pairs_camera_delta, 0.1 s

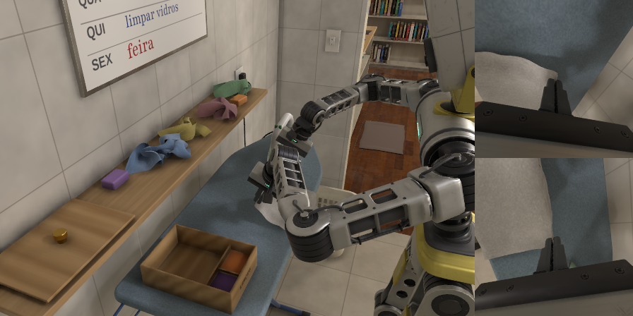R 144 24 1322, -46 80 39, -84 -53 10, 2. L 64 120 1159, -27 58 77, -84 -53 10, 2. Base. Camera 1653, -2 -87 -50

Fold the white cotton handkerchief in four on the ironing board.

R: position x=-11 y=-1 z=+4 rotation rx=+0.1 ry=+0.1 rz=+0.0 grip=+2 | L: position x=-11 y=-1 z=+4 rotation rx=+0.0 ry=-0.1 rz=+0.1 grip=+2
